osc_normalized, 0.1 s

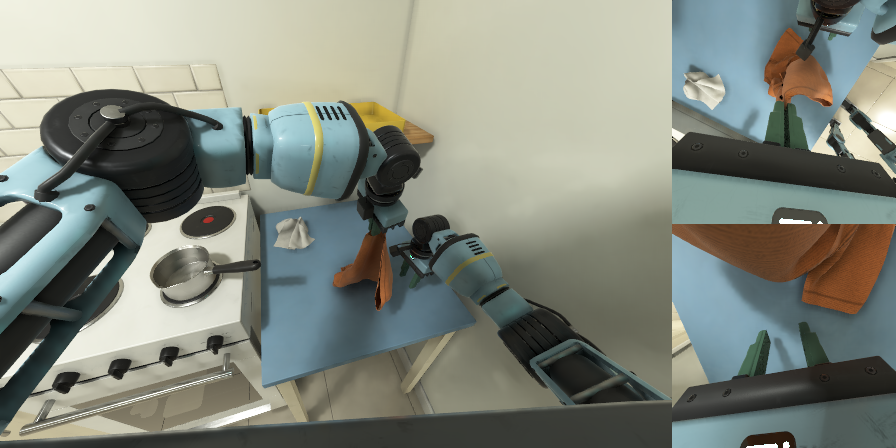R 530 -258 847, -4 10 -99, 94 35 -1, 39. L 490 -113 1103, 27 -4 -96, -90 -36 -24, 3. Base. Head -3 40. Camera 101 -4 1449, 76 -4 -64, -5 -100 0

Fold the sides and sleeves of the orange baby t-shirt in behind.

[0.000, 0.000, 0.000, 0.000, 0.000, 0.000, 0.29, -0.005, -0.003, 0.008, 0.000, -0.010, 0.011, 1.00, 0.000, 0.000, 0.000, 0.000, 0.000]
